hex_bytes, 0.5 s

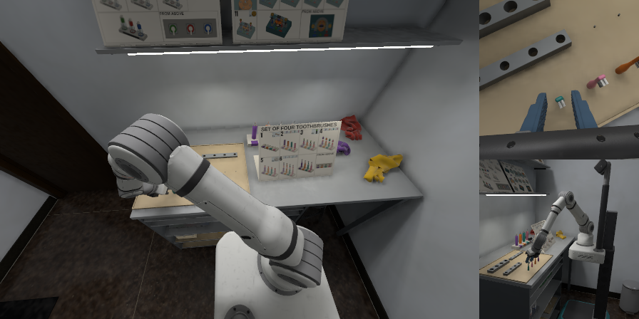R -338 673 388, 16 85 49, 95 0 -31, 33. Base. Camera 759, 0 77 63, 100 0 0

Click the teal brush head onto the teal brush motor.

6957FEA56800800800B36800800800
